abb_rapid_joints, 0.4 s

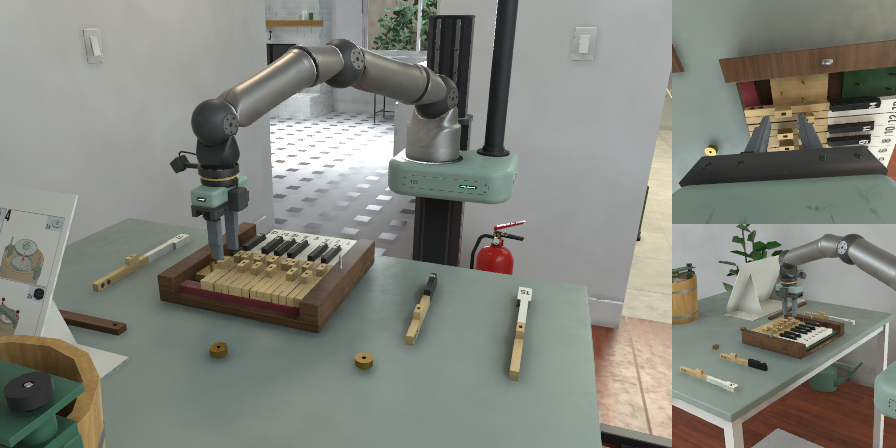R joints 23 69 15 40 -15 72 -103, 724 -227 88, 0 0 -100, -100 1 0, 38. Torso joints 492. Base. Camera 1494 288 464, -87 -34 -34, -36 93 0
MoveAbsJ [23.3,68.9,15.0,40.0,-14.6,72.4,-102.6], vmax, fine, tool0;
g_MoveTo 38.0;
Set_torso [492.2];
Set_base [0.0,0.0,0.0];

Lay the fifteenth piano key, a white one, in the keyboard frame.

MoveAbsJ [18.0,62.0,15.0,52.0,-14.3,67.4,-94.6], vmax, fine, tool0;
Set_base [0.0,-0.1,0.0];
